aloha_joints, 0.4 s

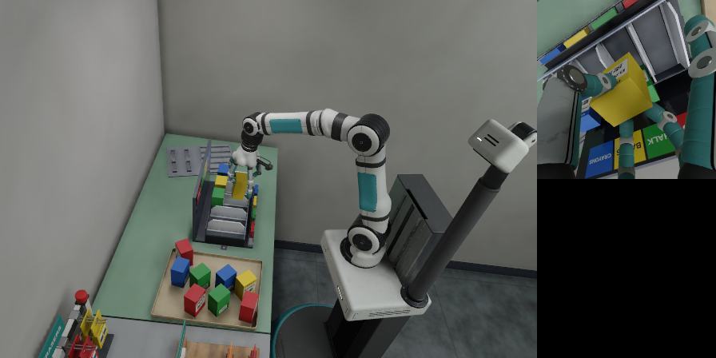R joints 43 12 104 4 59 -40, 449 -339 243, 11 -1 -99, 99 -9 11, 46, tips 0 -31 146, 89 -29 145, 17 25 147, -19 26 146, -89 -29 145. Torso joints 683. Base. Camera 654 774 1228, -21 -73 -65, -98 16 13
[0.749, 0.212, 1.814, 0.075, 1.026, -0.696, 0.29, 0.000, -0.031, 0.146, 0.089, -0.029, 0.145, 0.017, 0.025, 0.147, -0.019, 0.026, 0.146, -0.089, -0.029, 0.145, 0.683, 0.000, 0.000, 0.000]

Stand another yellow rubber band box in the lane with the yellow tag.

[0.876, 0.307, 1.760, 0.155, 0.928, -0.760, 0.20, 0.000, -0.022, 0.143, 0.089, -0.029, 0.145, 0.013, 0.017, 0.144, -0.014, 0.020, 0.144, -0.089, -0.029, 0.145, 0.683, 0.000, 0.000, 0.000]
